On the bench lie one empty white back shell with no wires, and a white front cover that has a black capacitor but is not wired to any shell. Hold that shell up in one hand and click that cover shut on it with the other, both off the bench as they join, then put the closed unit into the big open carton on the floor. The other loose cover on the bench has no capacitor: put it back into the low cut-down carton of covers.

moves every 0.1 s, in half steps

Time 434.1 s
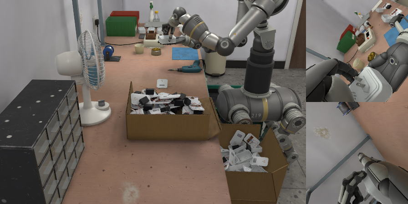C529 R525641719449417478420555478023t547587562i523620582m504627589r485622582l467603571e641666754 L523648713478597506531512406052t512495605i520431606m505431605r492464548l482465543e593640645

Rm500502497 L501512502t501470495i500513498m500514496
L501512502m500515496r500500499
Rm499502496 L501512502i499513498l500500499
Rm499502497 L503514501t503471495
Rm499502497l500499501 L503514501
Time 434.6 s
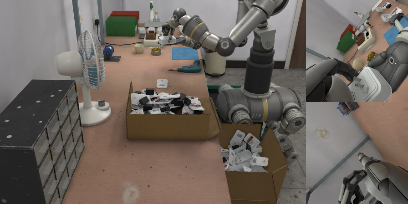C529 R525641719449417477420556478024t547587562i523620582m504629586r485622581l467604570e641666754 L523650713477597506531513406050t510494604i520432605m505432605r492464548l482465543e594641645

Rm499502497 L502516499
Rm499501498l500498502 L503518501
Rm499501497l500498503
Rm499500498 L503516501
Rm499501497r500498502l500497504 L503518501
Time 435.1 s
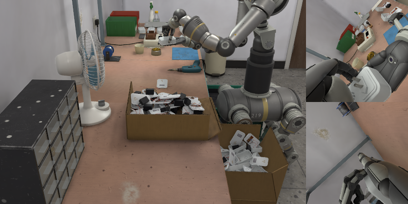C529 R525642719449417477420556479025t547587562i523620582m504630584r485623580l466605569e642666754 L523651714477597506531513406050t510494604i520432605m505432605r492464547l482465543e594641645

Rm499501497 Lt505470496
Rm499501496r500498503l500496504 L502518499
Rm499501496
Rm499501496r501496504
Rm500499502r500497503
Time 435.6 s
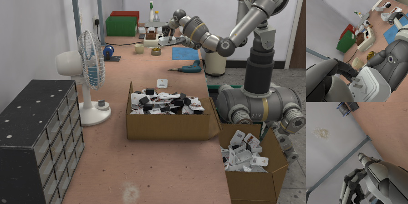C529 R525642719449417476420556479026t547587562i523621581m503632580r485624579l466605569e642666754 L522651714477597506531513406050t510495604i520432605m505432605r492464547l482465543e594641645

Rm500498504r500497503 Lt506465493i499515498m500516496
Rr500496505 L504522501t507458489i499518497m499520494
Rm501499502 L504528501t507457488i499519497
Ri499499501l500495506 L505532503
Rm501498502r501494507 L505534503499500496500t505458488m500520494
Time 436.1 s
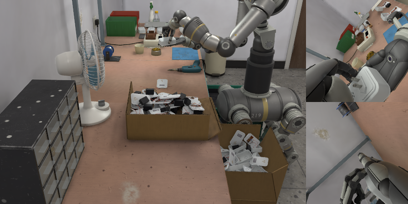C529 R525642719448418476420556479026t547587562i523621581m504632582r485624579l466606568e642666755 L523652714477597506531513406050t510494604i520432605m504432605r492464547l482465543e595642645

Rm500497504 L505536503
Rr500493508l500493507 L507538502
Rm500497504r500492509l500493508 L506538500
Rm500495506 L506540500499500496500
Rm500495506r500491509l500492509 L507542502
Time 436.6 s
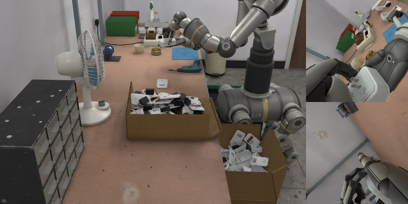C529 R525644720447419475421557480026t547587562i523621581m504631583r485624579l467605569e642666755 L523654714477597507531514406050t508494604i520432605m504431605r492464547l482465543e596643645

Rm500494507r500491510l499492509 L507542502497500497500
Rm500494507r500490510l499491509 L506542500
Ri498498502m500494507l500491510 L506544500
Rr500490510 L506546500
Rm500494507l500490510 L506546500
